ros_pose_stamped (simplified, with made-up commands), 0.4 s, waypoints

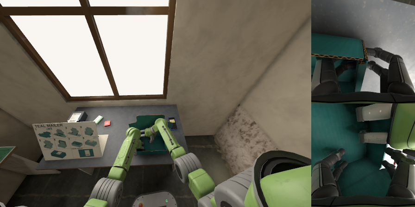R 531 28 54, 10 54 -83, 5 83 55, 95, tips 18 -51 147, 18 60 145, -18 58 146, -18 -51 147. L 461 96 5, 0 5 -100, -2 100 5, 8, tips 18 7 126, 18 -17 128, -18 -22 129, -18 0 129. Base. Camera 111 -12 865, 70 -10 -70, -14 -99 0
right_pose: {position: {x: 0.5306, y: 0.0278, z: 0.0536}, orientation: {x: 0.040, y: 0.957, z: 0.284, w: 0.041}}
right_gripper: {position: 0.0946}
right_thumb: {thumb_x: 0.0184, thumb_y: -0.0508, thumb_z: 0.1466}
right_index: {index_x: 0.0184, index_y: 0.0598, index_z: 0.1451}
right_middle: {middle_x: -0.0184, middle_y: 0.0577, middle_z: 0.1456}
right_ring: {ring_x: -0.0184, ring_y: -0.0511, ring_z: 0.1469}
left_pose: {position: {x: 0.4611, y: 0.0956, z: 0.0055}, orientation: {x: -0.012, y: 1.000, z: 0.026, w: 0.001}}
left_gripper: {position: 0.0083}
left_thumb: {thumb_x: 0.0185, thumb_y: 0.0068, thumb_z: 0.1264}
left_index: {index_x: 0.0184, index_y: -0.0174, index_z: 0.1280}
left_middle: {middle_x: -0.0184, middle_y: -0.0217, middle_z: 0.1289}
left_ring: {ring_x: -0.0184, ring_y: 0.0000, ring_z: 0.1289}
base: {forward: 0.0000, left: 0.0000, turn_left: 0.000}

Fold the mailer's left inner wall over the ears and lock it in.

right_pose: {position: {x: 0.5280, y: 0.0238, z: 0.0370}, orientation: {x: 0.042, y: 0.960, z: 0.273, w: 0.038}}
right_gripper: {position: 0.0821}
right_thumb: {thumb_x: 0.0184, thumb_y: -0.0504, thumb_z: 0.1466}
right_index: {index_x: 0.0184, index_y: 0.0414, index_z: 0.1474}
right_middle: {middle_x: -0.0184, middle_y: 0.0443, middle_z: 0.1471}
right_ring: {ring_x: -0.0184, ring_y: -0.0510, ring_z: 0.1469}
left_pose: {position: {x: 0.4611, y: 0.0958, z: 0.0043}, orientation: {x: -0.011, y: 1.000, z: 0.026, w: 0.000}}
left_gripper: {position: 0.0000}
left_index: {index_x: 0.0184, index_y: -0.0128, index_z: 0.1256}
left_middle: {middle_x: -0.0184, middle_y: -0.0127, middle_z: 0.1251}
left_ring: {ring_x: -0.0184, ring_y: -0.0100, ring_z: 0.1228}
base: {forward: 0.0001, left: -0.0001, turn_left: -0.001}
